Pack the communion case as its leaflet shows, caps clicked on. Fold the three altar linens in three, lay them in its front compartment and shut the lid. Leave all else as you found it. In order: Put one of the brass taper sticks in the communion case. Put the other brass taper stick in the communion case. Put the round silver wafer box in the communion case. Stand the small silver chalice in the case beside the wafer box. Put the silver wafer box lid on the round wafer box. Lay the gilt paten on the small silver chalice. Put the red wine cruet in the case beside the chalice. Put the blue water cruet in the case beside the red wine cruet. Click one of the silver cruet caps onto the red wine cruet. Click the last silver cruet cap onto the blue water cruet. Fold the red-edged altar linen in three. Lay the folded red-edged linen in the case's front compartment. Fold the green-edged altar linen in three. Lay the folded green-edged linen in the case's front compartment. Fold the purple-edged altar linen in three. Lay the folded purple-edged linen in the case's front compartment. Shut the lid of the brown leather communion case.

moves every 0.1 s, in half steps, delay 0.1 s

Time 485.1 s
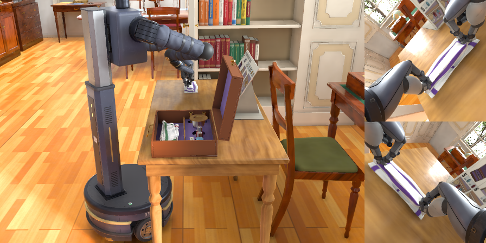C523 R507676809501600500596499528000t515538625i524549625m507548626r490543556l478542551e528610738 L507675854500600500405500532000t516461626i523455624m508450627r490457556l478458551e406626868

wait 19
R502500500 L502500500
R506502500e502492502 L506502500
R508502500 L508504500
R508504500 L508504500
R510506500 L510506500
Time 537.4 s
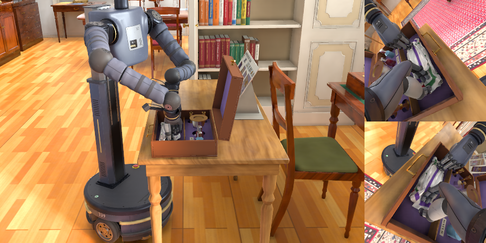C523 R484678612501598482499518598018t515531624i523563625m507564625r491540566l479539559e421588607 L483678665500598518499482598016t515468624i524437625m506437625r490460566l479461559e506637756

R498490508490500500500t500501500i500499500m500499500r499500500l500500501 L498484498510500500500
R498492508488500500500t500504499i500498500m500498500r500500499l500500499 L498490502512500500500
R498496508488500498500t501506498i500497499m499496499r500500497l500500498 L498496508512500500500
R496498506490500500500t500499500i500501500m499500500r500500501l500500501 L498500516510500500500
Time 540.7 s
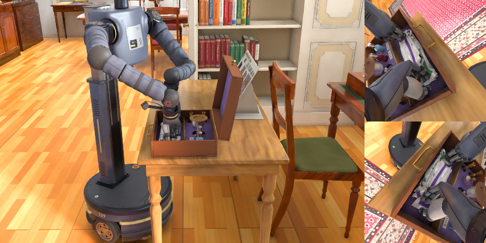C523 R483680607501594466499534594016t515531624i524563625m506562625r490540566l478539560e420585607 L482679670500594534499466594016t515468624i524438625m506438625r490460566l479461559e506635752

R500500496
hold
hold
hold
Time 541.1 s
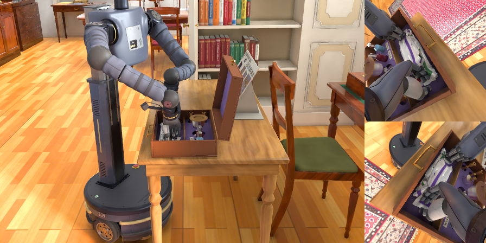C523 R482680606501594466499534594016t515531624i524563625m506562625r490540566l478539560e420585607 L482679670500594534499466594016t515468624i524438625m506438625r490460566l479461559e506635752

R502496502 L500498500
R500494502 L500496500
R500490502 L500492498
R500486502 L500486496
R500480504 L500478494
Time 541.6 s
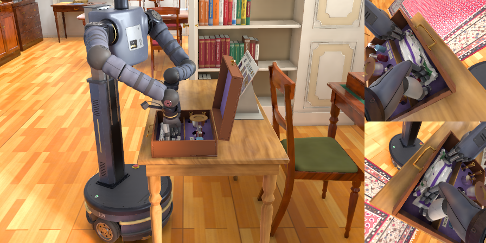C523 R483678606501594466499534594016t515531624i524563625m506562625r490540566l478539560e419584606 L482678669500594534499466594016t515468624i524438625m506438625r490460566l479461559e506635751

R498474504 L500472494
R498466504502500500500 L500466498496500500500
R500460504508500500500 L500458500492500500500
R500454504512500500500 L500452504490500500500
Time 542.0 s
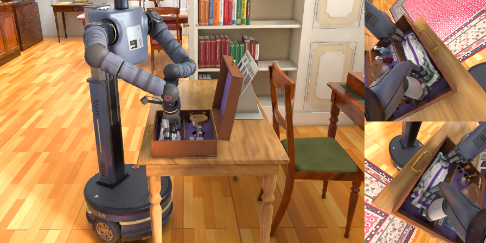C523 R483672607501595468499532595016t515531624i524563625m506562625r490540566l478539560e417582606 L482671668500595532499468595016t515468624i524438625m506438625r490460566l479461559e507633751

R500448502512500500500e494480496 L500448504488500500500
R500448500512500502500 L500448504488500500500e516490510
R500450500514500502500 L500452506488500500500
R500454502514500498500 L502460512486500500500
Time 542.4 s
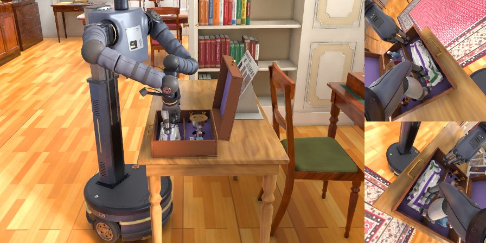C523 R483660608501597477499523597016t515531624i524563625m506562625r490540566l478539560e415577605 L482660669500597523499477597016t515468624i524438625m506438625r490460566l479461559e511631753

R500456502514500496500 L504468522486498500500
R500458502514500496500 L510470538486498500500
R500460502514500496500 L515472554486498500500
R500460502516500496500 L519476566486498500500
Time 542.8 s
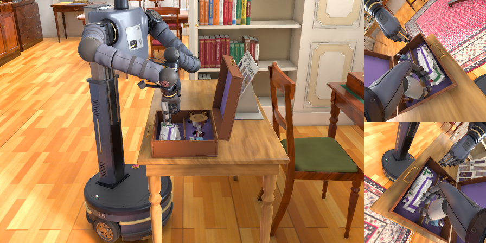C523 R483651609504599487500513599016t515531624i524563625m506562625r490540566l478539560e412576605 L484653675500599512498488599016t515468624i524438625m506438625r490460566l479461559e514633763

R502460502516500496500 L521482572486498500500
R500462502514500496500 L523488572488498500500
R500462502512498496500 L523494570490498500500
R502462504506500496500 L527498568494498500500
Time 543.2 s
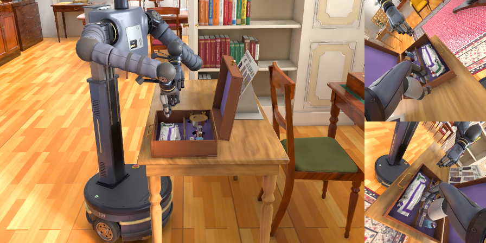C523 R483642609507600498499502600016t515531624i524563625m506562625r490540566l478539560e410576605 L488649690500600502496498600016t515468624i524438625m506438625r490460566l479461559e517634783

R502464506502500496500 L533500566
R502464508500500496500 L539502566
R506464508500500496500 L543506565
R506466508500500496500e498484500 L545506563
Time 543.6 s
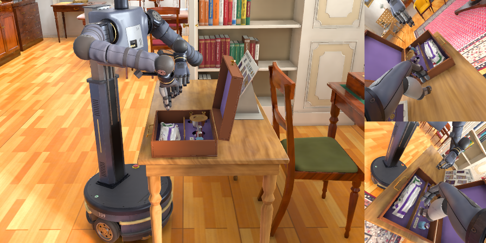C523 R484634611511599500499500600016t515531624i524563625m506562625r490540566l478539560e408574604 L496649704500600500496500600016t515468624i524438625m506438625r490460566l479461559e518630802

R506470508500500496500e496486500 L543508559
R504474508500500496500e496490500 L539508548
R502482506 L530508538
R502488502500500498500 L522506526
